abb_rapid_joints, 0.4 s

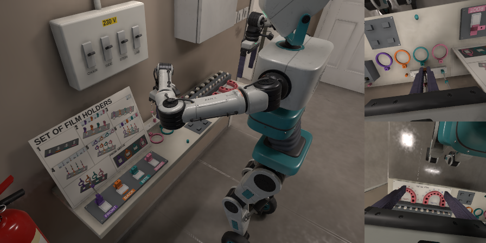R joints 99 57 -76 137 -71 100 -97, 290 -200 222, 0 0 -100, 0 100 0, 128. L joints 79 50 -82 100 76 -85 50, 511 249 88, 15 0 -99, 0 100 0, 11. Torso joints 380. Base. Camera -111 930 795, 45 -63 -63, -81 -59 2
T_ROB_R: MoveAbsJ [99.3,56.6,-76.5,136.9,-70.7,100.4,-97.4], vmax, fine, tool0;
T_ROB_R: g_MoveTo 128.0;
T_ROB_L: MoveAbsJ [78.6,49.7,-82.2,99.7,75.9,-84.5,49.7], vmax, fine, tool0;
T_ROB_L: g_MoveTo 10.9;
Set_torso [380.5];
Set_base [0.0,0.0,0.0];

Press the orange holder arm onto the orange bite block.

T_ROB_R: MoveAbsJ [99.3,56.6,-76.5,136.8,-70.7,100.5,-97.4], vmax, fine, tool0;
T_ROB_L: MoveAbsJ [75.5,67.4,-80.3,109.3,78.1,-82.2,41.9], vmax, fine, tool0;
T_ROB_L: g_MoveTo 0.0;
Set_base [-0.2,0.0,0.0];
